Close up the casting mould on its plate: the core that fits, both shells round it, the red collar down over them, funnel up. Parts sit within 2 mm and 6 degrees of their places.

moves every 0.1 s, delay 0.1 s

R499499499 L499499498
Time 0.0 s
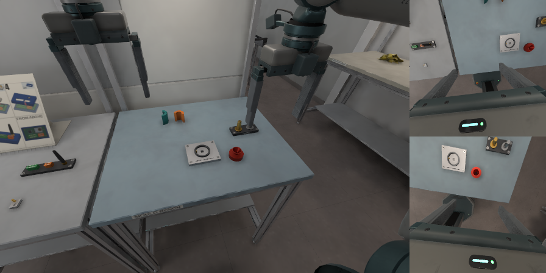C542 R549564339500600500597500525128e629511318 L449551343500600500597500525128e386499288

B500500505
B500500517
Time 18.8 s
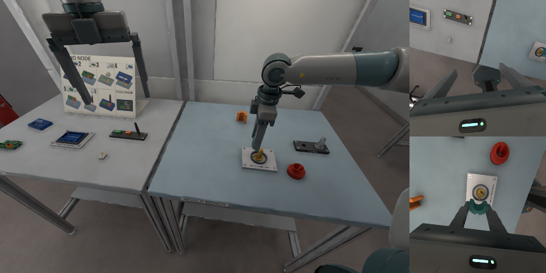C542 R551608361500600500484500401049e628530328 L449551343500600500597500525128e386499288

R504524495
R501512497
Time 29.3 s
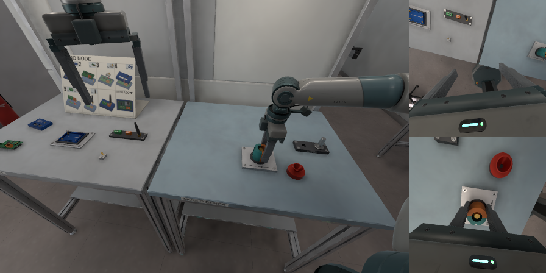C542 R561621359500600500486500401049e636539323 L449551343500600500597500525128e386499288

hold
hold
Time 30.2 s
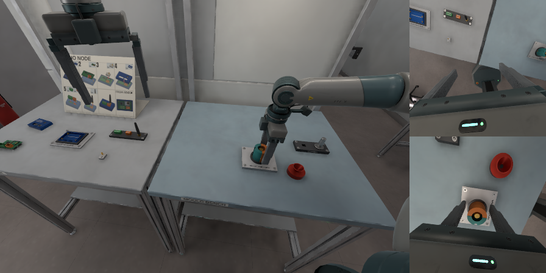C542 R561621359500600500486500401072e636539322 L449551343500600500597500525128e386499288

R536480477500500500504
R551497470
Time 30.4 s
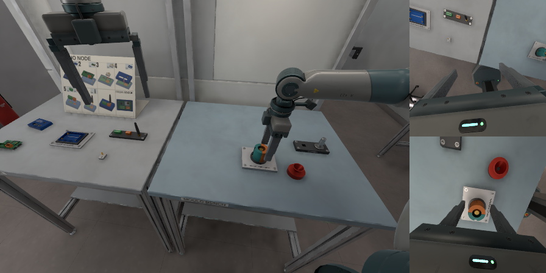C542 R562615358500600500486500401076e638537320 L449551343500600500597500525128e386499288

R556508468500500500504
R552514470
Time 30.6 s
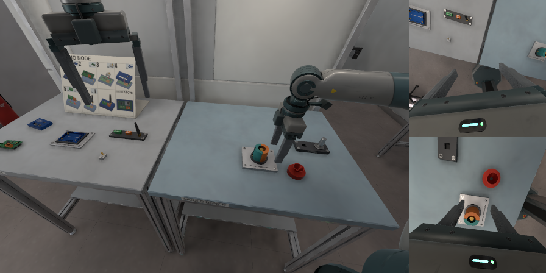C542 R569612354500600500486500401080e646540311 L449551343500600500597500525128e386499288

R544513473
R528508482
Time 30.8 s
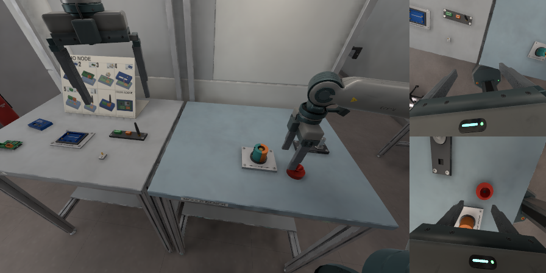C542 R581615348499600500487500401084e653545302 L449551343500600500597500525128e385499288

hold
hold
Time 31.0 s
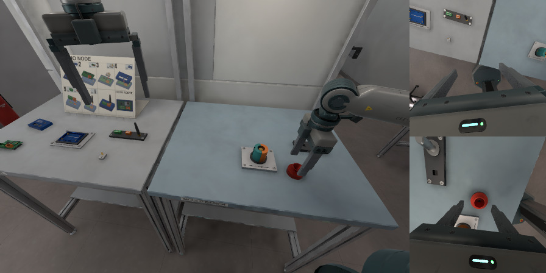C542 R587617344499600500486500401084e657548294 L449551343500600500597500525128e385499288

hold
hold
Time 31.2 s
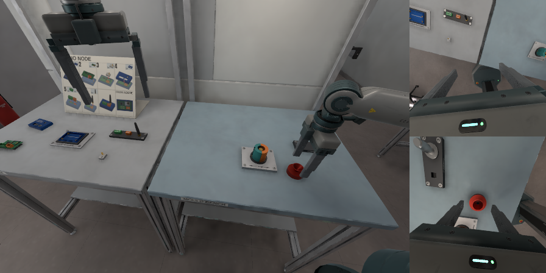C542 R588617344499600500487500401084e657548294 L449551343500600500597500525128e385499289

R499512498
R499523498
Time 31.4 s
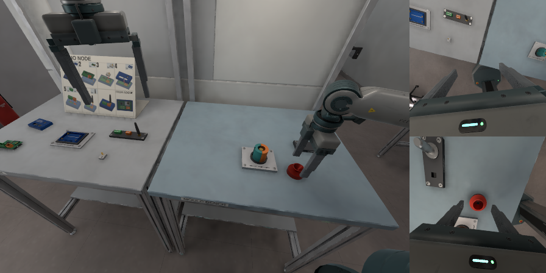C542 R588617343500600500486500401084e657548294 L449551343500600500597500525128e385499288

R499529498
R499525499
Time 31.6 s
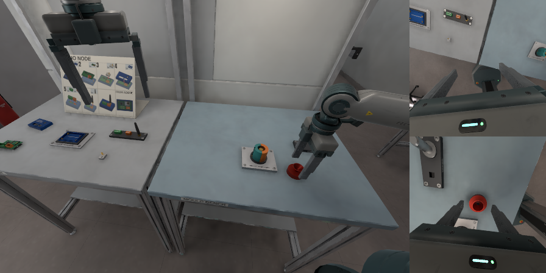C542 R588621343500600500486500401084e657549294 L449551343500600500597500525128e385499289

R499515499
hold
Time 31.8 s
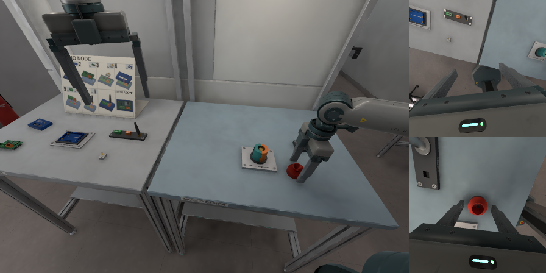C542 R588625343500600499486499401084e657550294 L449551343500600500597500525128e385499288

hold
R499499498500500500461
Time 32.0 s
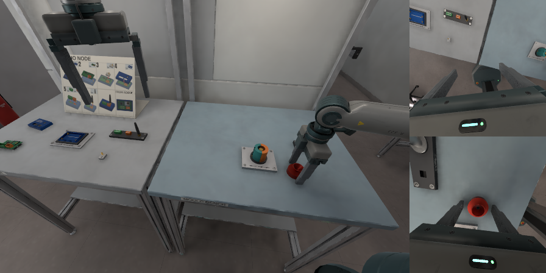C542 R588628343500600500486499401084e657550295 L449551343500600500597500525128e385499288

hold
hold
hold
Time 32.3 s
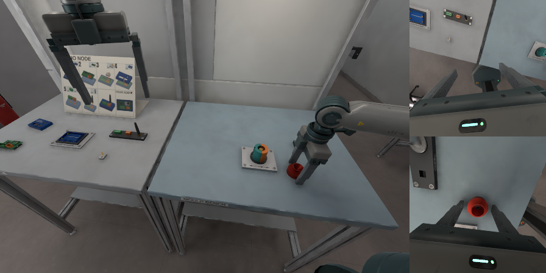C542 R588628343500600499486499401084e657550295 L449551343500600500597500525128e385499288

hold
hold
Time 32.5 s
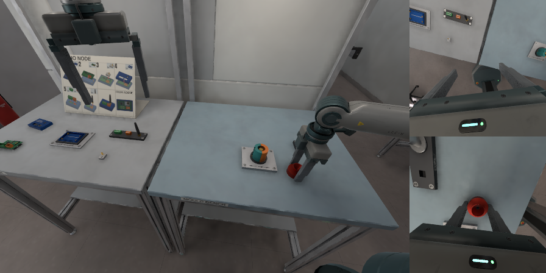C542 R588628343500600499486499401059e657550295 L449551343500600500597500525128e385499288

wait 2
R497491500
R493478503
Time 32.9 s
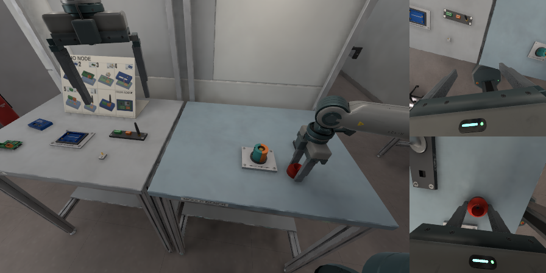C542 R588628343500600499486499401059e657550295 L449551343500600500597500525128e385499288

R484465507
R473457513
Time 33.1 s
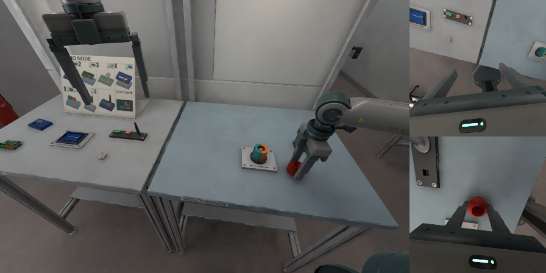C542 R587625344500600500486499401059e656550295 L449551343500600500597500525128e385499288

R464456517
R459456520
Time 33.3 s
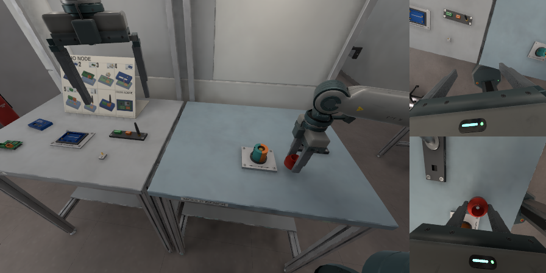C542 R582616347500600500486500401059e654547299 L449551343500600500597500525128e385499289

R457458521
R456459521
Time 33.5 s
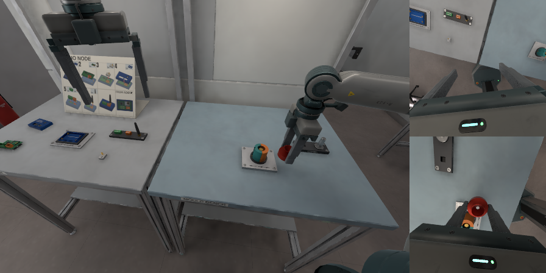C542 R575609350500600499486499401059e650543306 L449551343500600500597500525128e385499288

R458471520
R460490519
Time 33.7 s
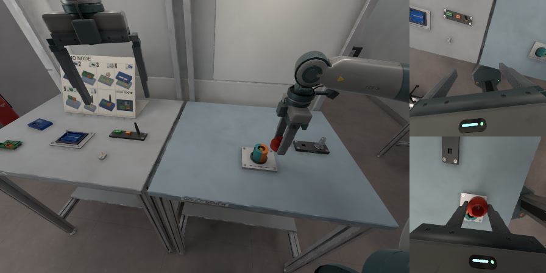C542 R567602354500600499486499401059e644539314 L449551343500600500597500525128e385499288

R469512514
R481527509
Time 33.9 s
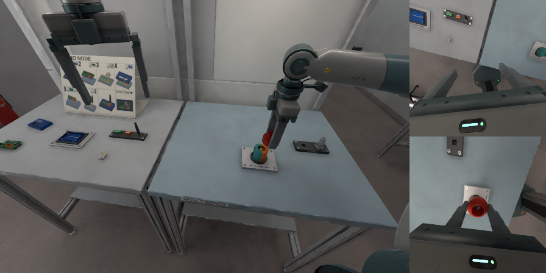C542 R560601358500600499486499401059e638536320 L449551343500600500597500525128e386499288

R492528503
hold
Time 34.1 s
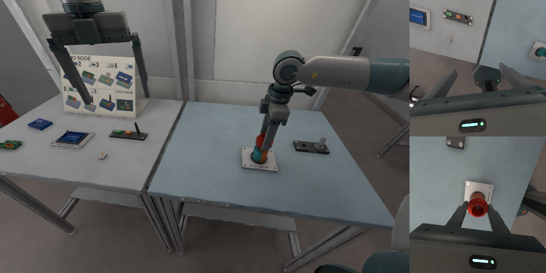C542 R557606359500600499486499401059e634536324 L449551343500600500597500525128e386499288

R500506498
hold
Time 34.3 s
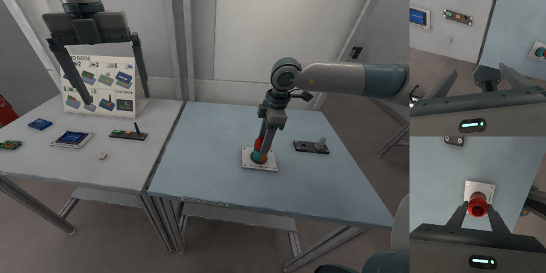C542 R557609359500600499486499401059e634538324 L449551343500600500597500525128e385499288

hold
hold
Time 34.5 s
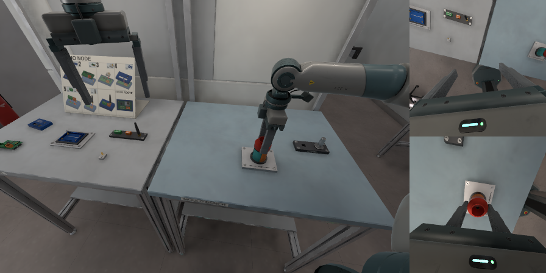C542 R557609359500600500486499401059e634539324 L449551343500600500597500525128e385499288

R499499499
R499500498
R499502498
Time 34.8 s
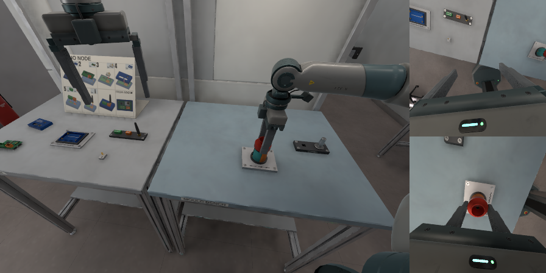C542 R557609359500600499486499401059e634539324 L449551343500600500597500525128e386499288

R499504498
R499505499
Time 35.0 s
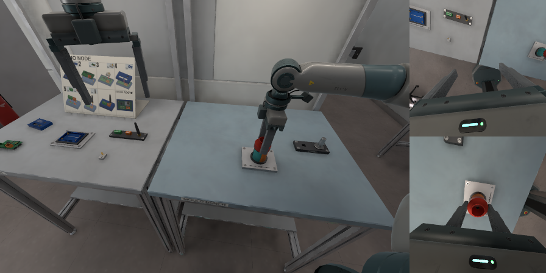C542 R557610359500600499486499401059e634539324 L449551343500600500597500525128e386499288

R499506499
R499506499
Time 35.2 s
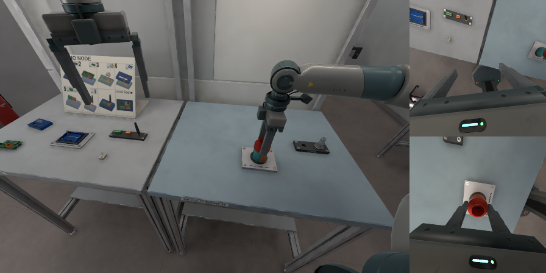C542 R557611359500600499486499401059e634539324 L449551343500600500597500525128e386499288

R499506499
R499505499
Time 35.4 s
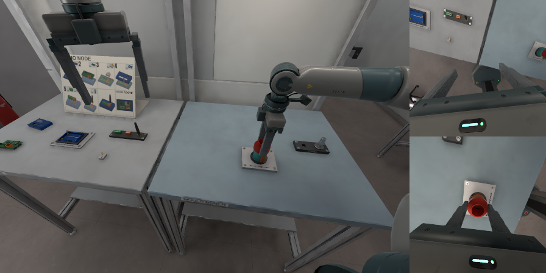C542 R557612359500600499486499401059e634540324 L449551343500600500597500525128e386499288

R500505499
R500504499
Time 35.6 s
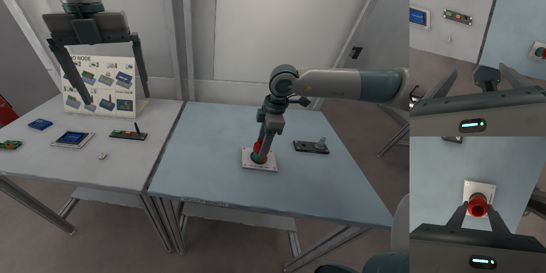C542 R557613359500600499486499401059e634540324 L449551343500600500597500525128e386499288

hold
R499500498
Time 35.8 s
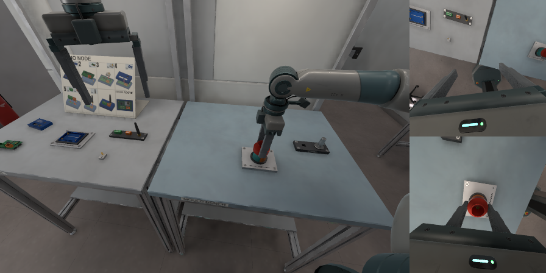C542 R557615359500600499486499401059e634541324 L449551343500600500597500525128e386499288

hold
hold
R499500499500500500522
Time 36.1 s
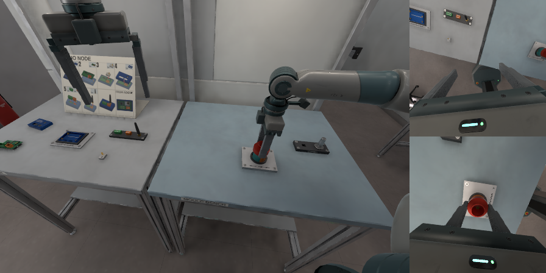C542 R557615359500600499486499401059e634541325 L449551343500600500597500525128e386499288

hold
hold
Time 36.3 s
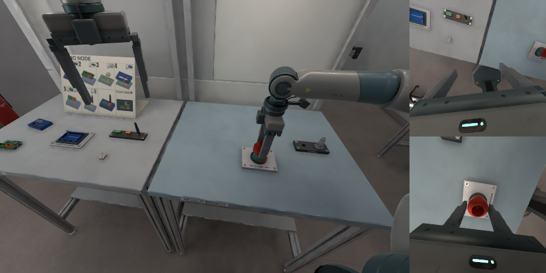C542 R557615359500600499486499401064e634541325 L449551343500600500597500525128e386499288

hold
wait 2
R499494499
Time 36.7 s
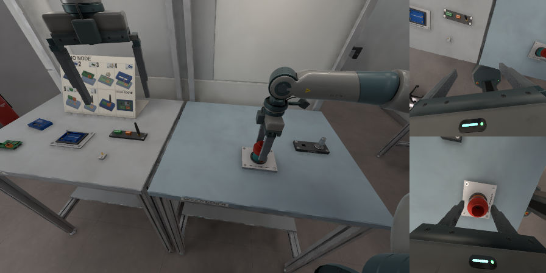C542 R557615359500600499486499401081e634541325 L449551343500600500597500525128e386499288

R500481499
R500465498
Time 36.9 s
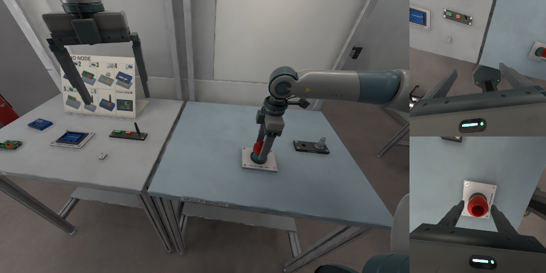C542 R557614359500600499486499401081e634541325 L449551343500600500597500525128e386499288

R502452494
R505446488
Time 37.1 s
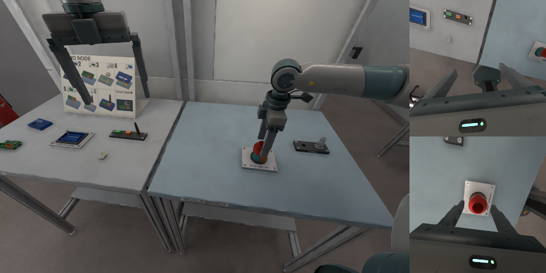C542 R557608359500600499486499401081e634539324 L449551343500600500597500525128e386499288

R511447479
R515452473
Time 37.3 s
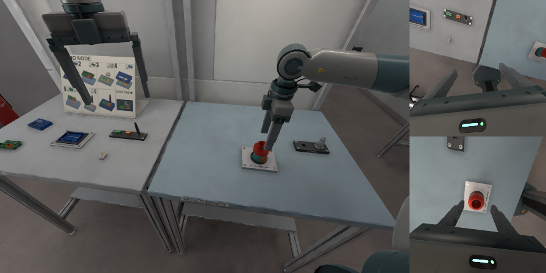C542 R558598357499600500486500401081e635536323 L449551343500600500597500525128e386499288

R517460471
R514469475
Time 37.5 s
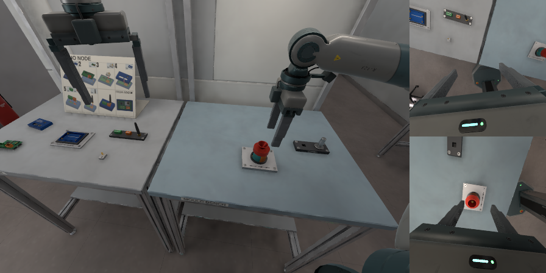C542 R561590352499600500486500401081e638534319 L449551343500600500597500525128e386499288

R508482485
hold
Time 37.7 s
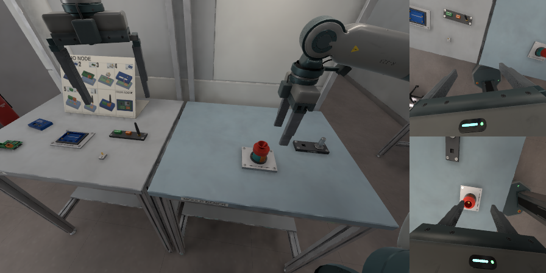C542 R564585348499600500486500401081e640533316 L449551343500600500597500525128e385499288

hold
R499499499
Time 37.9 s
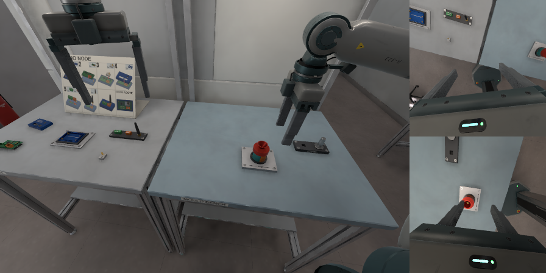C542 R564584348499600500486500401081e641532315 L449551343500600500597500525128e385499289

hold
hold
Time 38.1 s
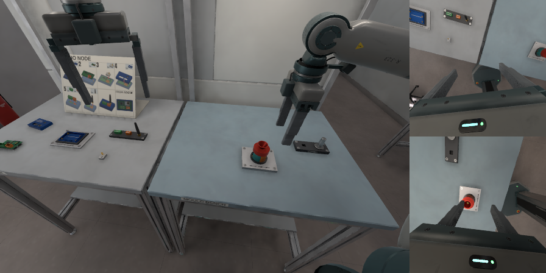C542 R564584348500600499486499401081e641532315 L449551343500600500597500525128e386499288

hold
hold
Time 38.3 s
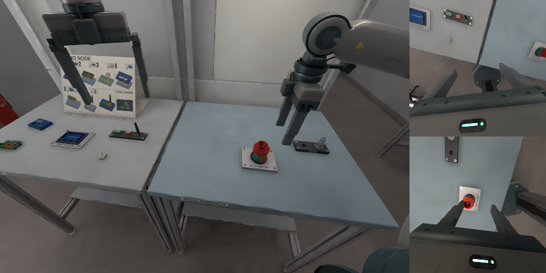C542 R564584348500600499486499401081e641532315 L449551343500600500597500525128e385499288

hold
hold
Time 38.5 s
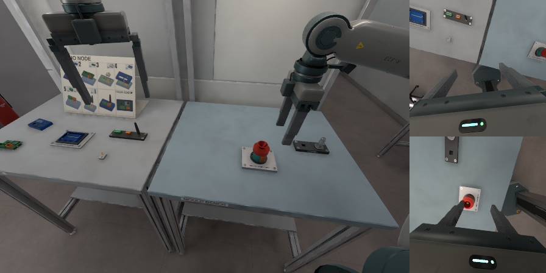C542 R564584348500600499486499401081e641532315 L449551343500600500597500525128e385499288

hold
hold
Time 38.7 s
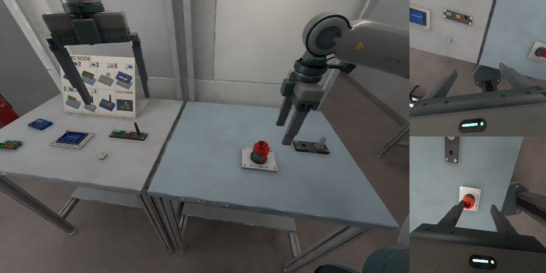C542 R564584348500600499486499401081e641532315 L449551343500600500597500525128e386499288

hold
hold
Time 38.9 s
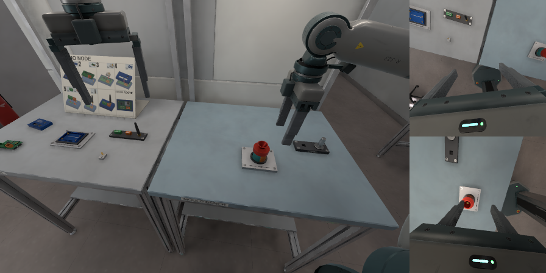C542 R564584348500600499486499401081e641532315 L449551343500600500597500525128e385499288

done
